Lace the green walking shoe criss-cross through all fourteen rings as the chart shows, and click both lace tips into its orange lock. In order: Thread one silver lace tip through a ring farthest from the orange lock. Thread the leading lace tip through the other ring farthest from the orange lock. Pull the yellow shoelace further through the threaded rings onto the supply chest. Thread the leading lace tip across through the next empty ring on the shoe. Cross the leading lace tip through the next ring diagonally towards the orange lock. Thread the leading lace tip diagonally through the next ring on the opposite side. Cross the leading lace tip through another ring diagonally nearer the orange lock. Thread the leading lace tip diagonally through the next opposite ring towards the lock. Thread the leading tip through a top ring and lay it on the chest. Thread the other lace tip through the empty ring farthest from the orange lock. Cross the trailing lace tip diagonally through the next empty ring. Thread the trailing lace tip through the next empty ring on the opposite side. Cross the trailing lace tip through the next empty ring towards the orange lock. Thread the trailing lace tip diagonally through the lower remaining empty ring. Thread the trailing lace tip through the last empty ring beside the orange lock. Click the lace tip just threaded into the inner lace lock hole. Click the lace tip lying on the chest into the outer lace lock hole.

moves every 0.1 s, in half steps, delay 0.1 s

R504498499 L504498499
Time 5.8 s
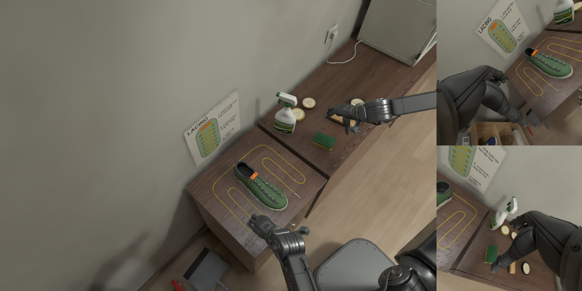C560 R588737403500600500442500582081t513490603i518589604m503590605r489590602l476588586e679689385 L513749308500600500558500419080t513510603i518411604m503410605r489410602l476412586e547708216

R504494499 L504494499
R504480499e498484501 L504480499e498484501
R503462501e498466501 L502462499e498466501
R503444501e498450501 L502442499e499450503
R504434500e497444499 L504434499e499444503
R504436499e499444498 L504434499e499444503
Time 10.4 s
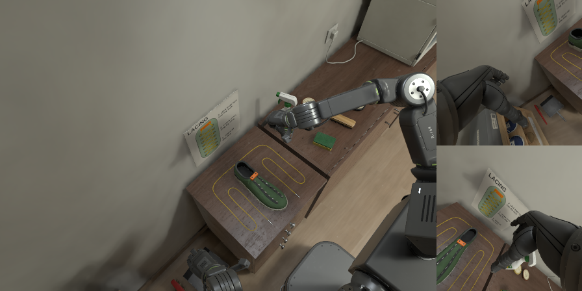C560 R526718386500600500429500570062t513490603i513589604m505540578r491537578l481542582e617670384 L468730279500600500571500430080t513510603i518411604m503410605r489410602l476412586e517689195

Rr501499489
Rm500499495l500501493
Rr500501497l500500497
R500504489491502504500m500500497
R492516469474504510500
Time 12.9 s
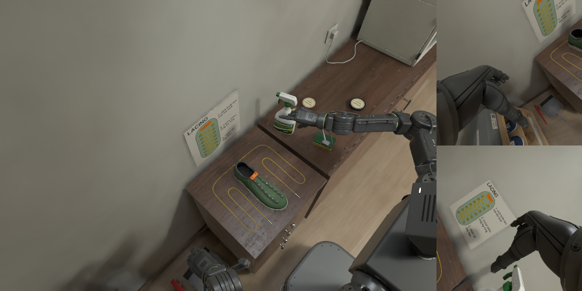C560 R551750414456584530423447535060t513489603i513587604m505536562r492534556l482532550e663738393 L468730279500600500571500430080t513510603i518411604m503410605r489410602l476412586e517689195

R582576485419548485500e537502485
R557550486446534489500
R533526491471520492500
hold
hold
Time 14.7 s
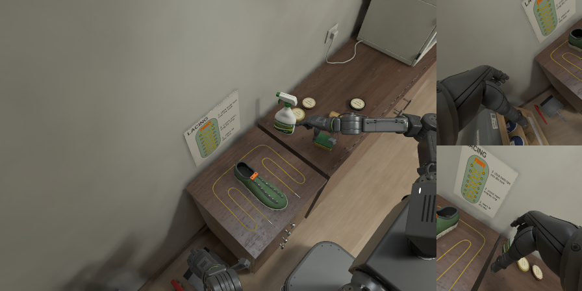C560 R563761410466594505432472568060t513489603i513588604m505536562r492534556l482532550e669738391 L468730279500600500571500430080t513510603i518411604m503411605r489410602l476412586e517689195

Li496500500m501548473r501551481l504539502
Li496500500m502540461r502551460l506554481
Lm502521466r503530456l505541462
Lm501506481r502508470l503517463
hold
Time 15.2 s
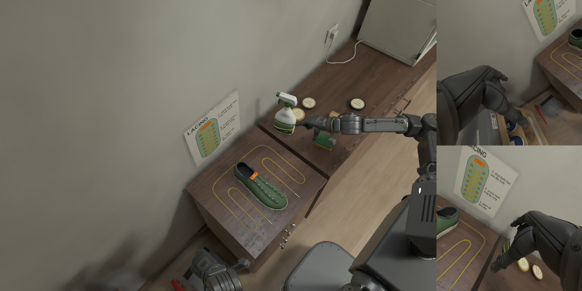C560 R563761410466594505432472568060t513489603i513588604m505536562r492534556l482532550e669738391 L468730279500600500571500430060t513510603i513412604m505463566r492466562l482468563e517689195

Ll500500496
L502500499l500500498
L496512500503496501500e493516498
L487538505508492499500e481546497
L478572520514488499500e466584500
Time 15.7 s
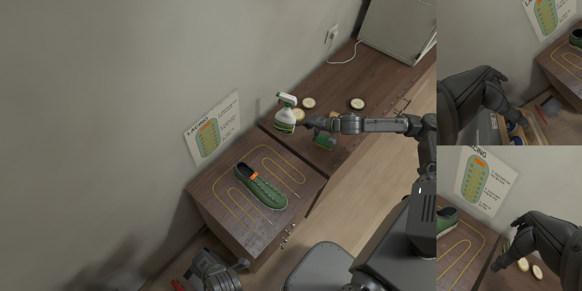C560 R563761410466594505432472568060t513489603i513587604m505536562r492534556l482532550e669738391 L468731280500600501572500431060t513511603i513412604m505464563r492466556l482467551e516690195

L476604548522486500500e449620513
L486624589527490502500e435640536
L510626636530496505500e427650565
L537612672533506508500e427644593
L563582688532514511500e433620608
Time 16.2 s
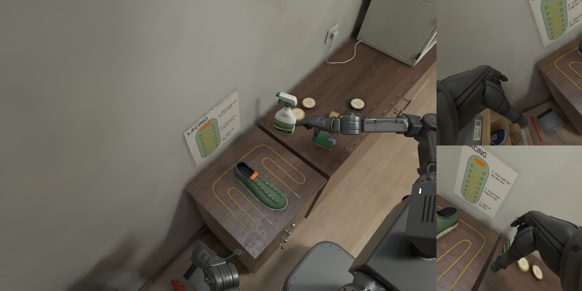C560 R563761410466594505432472568060t513489603i513588604m505536562r492534556l482532550e669737391 L465754298500598519576512436060t513511603i513412604m505464563r492466556l482467550e504718202

L576552678529518514500e443590608
L572526641524518512500e458556591
L553512591516514509500
L530502544
hold
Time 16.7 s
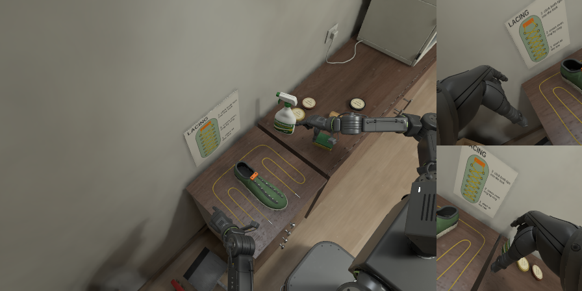C560 R563761411466594505432472568060t513489603i513588604m505536562r492534556l482532550e669738391 L477761325496594533568527432060t513511603i513412604m505464563r492466556l482467550e496730218

hold
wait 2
L502500499
R501500497t500502501i500498501 Lt500498501i500502501
R498502494498500501500t500507501i500493499 L505504502502500499500t500493501i500507499
R494508490496498501500t500510498i500488493 L511508506501500497500t500490498i500512493
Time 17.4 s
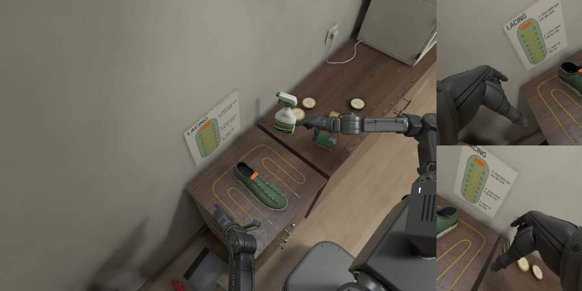C560 R563761410466594504432472568057t513491604i513585605m505536562r492534556l482532550e669738391 L478762326496594534568527432057t513509604i513415605m505464563r492466556l482467550e496731219

R486516482493498503500t500512494i500488489 L518516512502500495500t500488494i500512489
R479526474491498504500i500489488 L524524518505502491500i500511488
R471534464487496505500i501490492 L534534526506502487500i501510492
R466540457486496508500i501489496 L541540533507502484500i501511496
R462546453484496508500t499496491i501490499 L544546536509502484500t499504491i501510499
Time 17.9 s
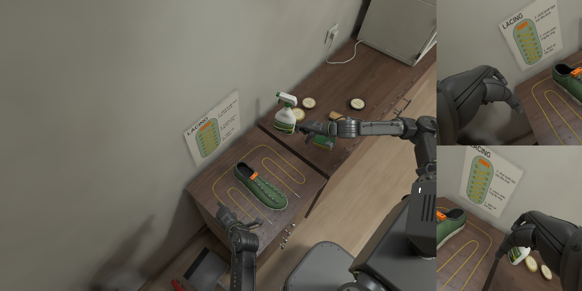C560 R558767405464593497432475569030t514508605i514565591m505536562r492534556l482532550e665743391 L483767330503593536569525432030t514492605i514435591m505464563r492466556l482467550e496735222

R461548451482496509500t499500487i501489500 L547548537509502484500t499500487i501511500
R459548450481496507500t500507491i501495501 L547550537511504483500t500493491i501505501
R459548450481494507500t500510494i500495500 L548548539510504481500t500490494i500505500
R459550450481494507500t501510497i501496500 L549550539510504481500t501489497i501504500
R459550450482494509500t501509499i500496500 L549548539508502482500t501490499i500504500
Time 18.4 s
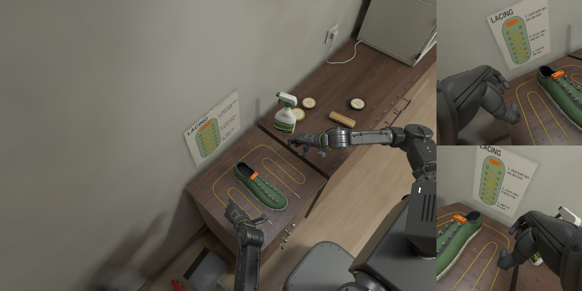C560 R549777395459590484430480569018t513515591i515555592m505536562r492534556l482532550e659752388 L493777338515590542570520432018t513485591i515445592m505464563r492466556l482467550e497743228

R459550450482496509500t501510500 L549548539508502482500t501490500
R461548451482496509500t501509500 L547548537509502484500t501492500
R463544454484496508500t500502499i501495498r500500499 L544544534509502484500t500499499i501505498m500500499r500500499l500500499
R469540459485496506500t500498500i500500499r500499500 L537540529508502486500t500503500i500500499m500499500l501500500
R474530467489498504500t500501500r500499500 L530530523506502489500t500498500i500499500m500499500e508522520
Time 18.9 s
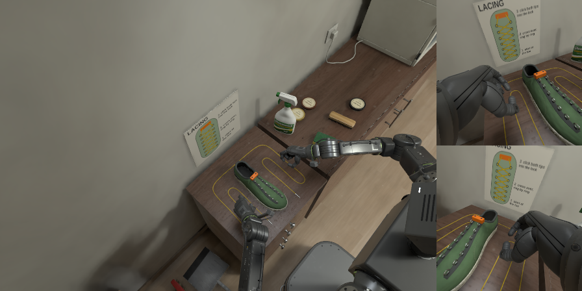C560 R541786385455585472429485569008t514523590i515550591m505536562r492534555l482532550e653761384 L502786346526585546571515432008t514477590i515450591m505464562r492466555l482467550e500752234

R482520477493498503500t500503500r500500501 L522522517503502492500t500497500
R490512487t501505498i501495498m500500499r500501499 L514512509i500500501r500500501
Rt500501500i500500501m500501500r500501500 Lt500494497i501508497m500501498r500500499l500500499
Rt500503499i500497499m500501500r500500499 Lt500499500i499500500m500501500r500500501l499500500
Rt500500501i499503501m500500501r500499500 Li500498500
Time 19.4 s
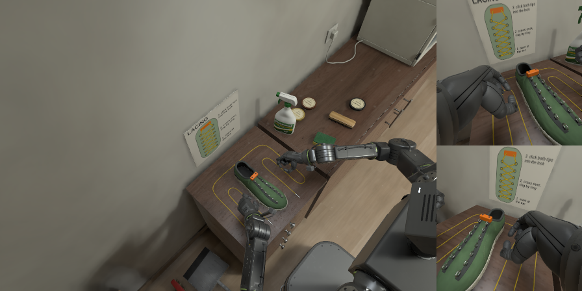C560 R538789383454583469429486569005t515526590i515551591m505537562r492534555l482532550e651763382 L505789348529583547571514431001t514472589i516452590m505464561r492466555l482467550e500754236

Lm500500501r500500501
hold
Ll501500500
Rr500501500
hold
L504496499
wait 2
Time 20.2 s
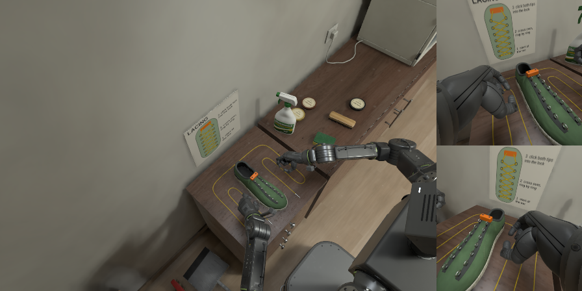C560 R538789383454583469429486569005t515526591i515552591m505536563r492534555l482532550e651763382 L505789348529583547571514431005t514474591i515447592m505464562r492466556l482467550e500754236

L501498497
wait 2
L494486491
R501496497 L486468482
R504478500500496500500 L474442467
R506458500501490497500 L463420454500500504500
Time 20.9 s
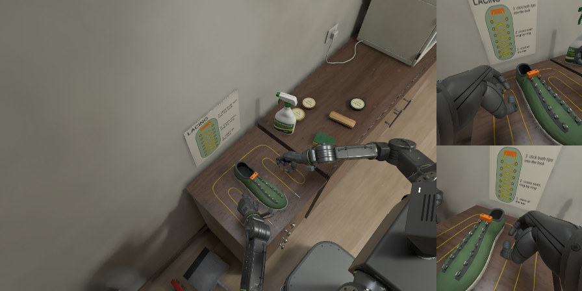C560 R538789383454583469429486569005t515526591i515552591m505536563r492534555l482532550e651763383 L504786347529583547571514431005t514474591i515447592m505464562r492466556l482467550e499751233

R505436491504478494500 L452406448495498510500
R500426478507468491500 L444402445492496518500
R490440459509460490500 L434406442489496526500
R481460441509454490500 L430416442485494532500
R474480428510452487500 L425434441482494537500
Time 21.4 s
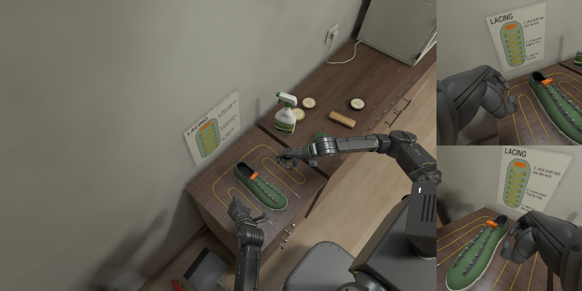C560 R538778379464586465417487554005t515526591i515552591m505536563r492534555l482532550e647755389 L492769336519588544571519432005t514473591i515447592m505464562r492466556l482467550e496737224

R471490421511452489500 L429452444482494537500
R470500417513452489500 L439470453485494532500
R468512412513452490500e425494499 L456482464488494524500
R467526405515452490500 L474490478493496516500
R466540402515452490500
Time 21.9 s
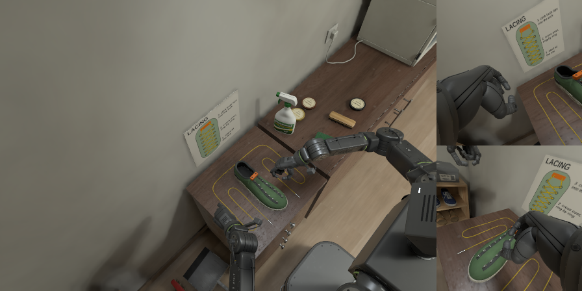C560 R533777364482591463404491526005t515526591i515552591m505536563r492534555l482532550e636754390 L479761327499593536569527432005t514474591i515447592m505464562r492466556l482467550e496732220

R467554405516454492500 L496498495
R468564414517456493500
R472576427516458496500
R475584441514460497500
R479590457510464498500
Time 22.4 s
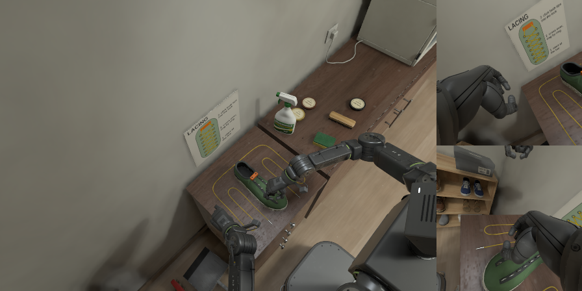C560 R526789347498596471400496494005t515526591i515552591m505536563r492534555l482532550e620757386 L477761326495594534569528433005t514474591i515447592m505464562r492466556l482467550e496731219

R483594468508466499500
R484596476509466501500
R485596478509468501500
R486586482507472502500
R490570485506478500500
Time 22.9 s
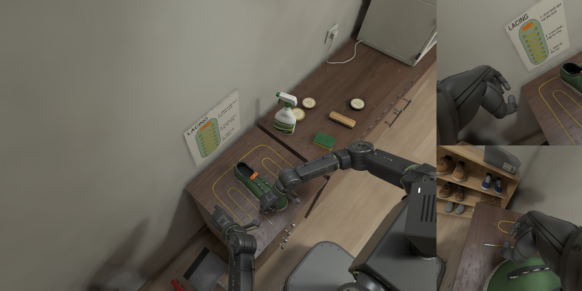C560 R522808340507597478405499469005t515526591i515552591m505536563r492534555l482532550e612761379 L477761326495594534569528433005t514474591i515447592m505464562r492466556l482467550e496731219

R494546491504486500500
R499522496503492501500
hold
hold
hold
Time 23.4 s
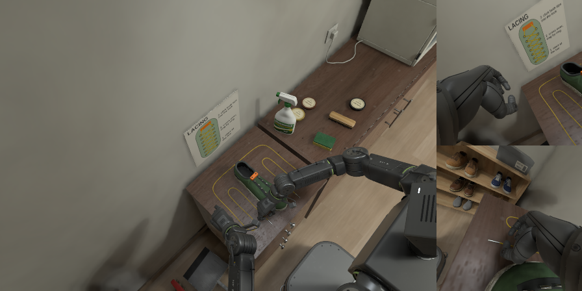C560 R520818338509598481409500459005t515526591i515552591m505536563r492534555l482532550e608764375 L477761326495594534569528433005t514474591i515447592m505464562r492466556l482467550e496731219

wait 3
L504498500
hold
hold
R509508494 L504498500
R512516491500498500500
R515526488
R513530489
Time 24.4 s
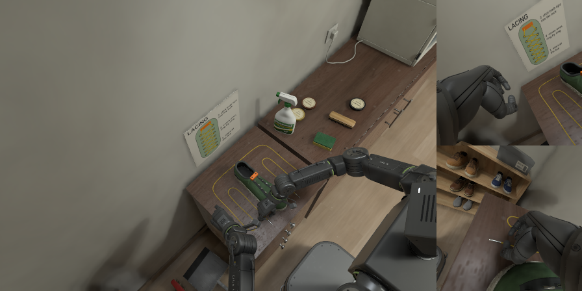C560 R521819337509598481409500458005t515526591i515552591m505536563r492534555l482532550e609764374 L477761326495594534569528433005t514474591i515447592m505464562r492466556l482467550e496731219

R510528492500498500500
R507524495
hold
R504508499
hold
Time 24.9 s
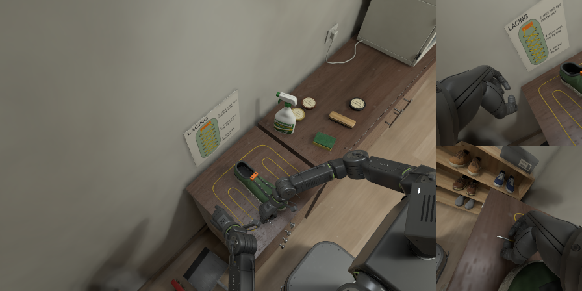C560 R522824336509598481410500457005t515526591i515552591m505536563r492534555l482532550e609766373 L477761326495594534569528433005t514474591i515447592m505464562r492466556l482467550e496731219

Rt500503500i500498500
Rt500505500i501495500
hold
Ri501495500
Rt500502500i500495500
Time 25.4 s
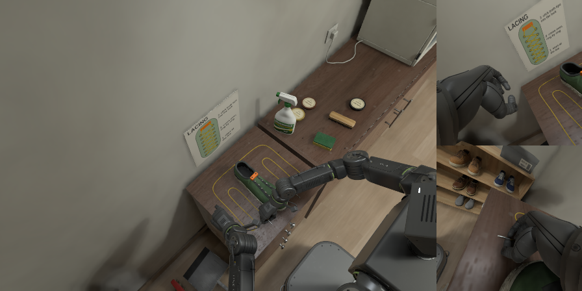C560 R522824336509598481410500457000t515530591i516549592m505536562r492534555l482532550e609766372 L477761326495594534569528433005t514474591i515447592m505464562r492466556l482467550e496731219

Rt500502500i500495500
Rt500503500i500496500
Rt500499500i500499500
Rt500502498i500498498m500500499
Rt500503498i501496497m500500497r500500497l501501498
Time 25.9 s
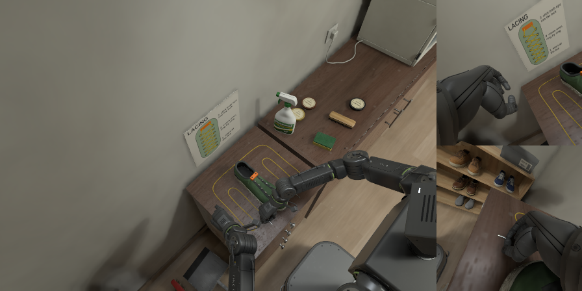C560 R522824336509598481410500457000t515532591i516545592m505536562r492534555l482532550e609766372 L477761326495594534569528433005t514474591i515447592m505464562r492466556l482467550e496731219

R503496501
R503486501t500504498i501496498m500500497
R503474501m500500497r500500498l500500498
R502460499t500502499i500497499r500500498
R502454499i500498499m500500498r500500498l500500498
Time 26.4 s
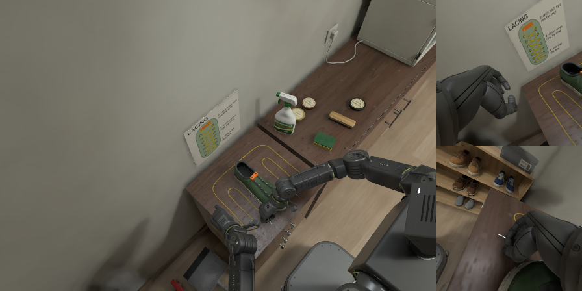C560 R522822336509598481409500457000t515532590i516544592m505536558r492534552l482533547e609765374 L477761326495594534569528433005t514474591i515447592m505464562r492466556l482467550e496731219

R502464499r500501498l500501499
Rr500501499
hold
hold
hold
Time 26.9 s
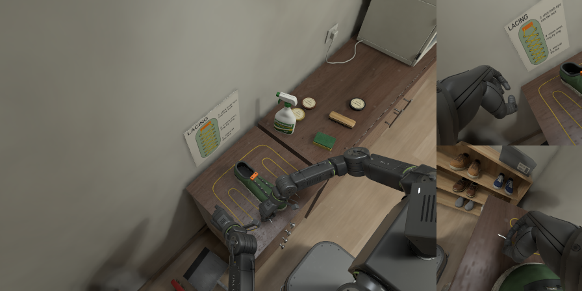C560 R522817336509598481410500457000t515532590i516544592m505536557r492535550l482534546e609764375 L477761326495594534569528433005t514474591i515447592m505464562r492466556l482467550e496731219

R496478506496506501500e499490509
R490456513494514502500e500484517 Li500501500
R479420523489526504500
R470392533485536506500
R463374538481542507500
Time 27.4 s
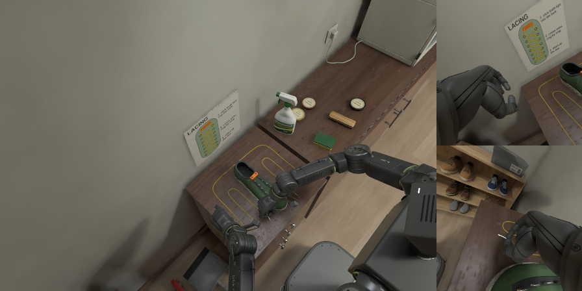C560 R519807339505597476405497468000t515532590i516544592m505536557r492535550l482534546e610761378 L477761326495594534569528433005t514474591i515448592m505464562r492466556l482467550e496731219

R462366541480544508500
R462362541480546508500
R460360541480546510500i501497498
R462360541483544511500t501503499
R462360541485540512500t501504499i501496498m500501499
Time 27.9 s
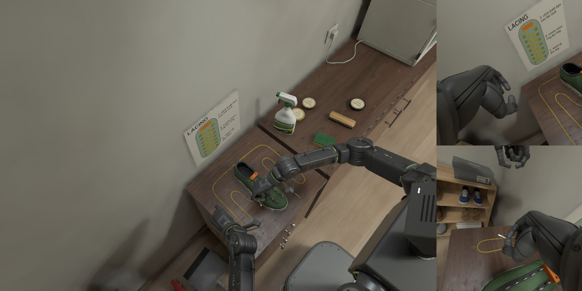C560 R511782346491593465401489497000t515532590i516544592m505536557r492535550l482534546e610756382 L477761326495594534569528433005t514474591i515448592m505464562r492466556l482467550e496731219

R466360539489536515500r500500499l500500499
R466358539492534518500t500504498m500501498e476452516
R468358538495530521500r500501498
R469358536498526522500l500500499
R471358535503522525500
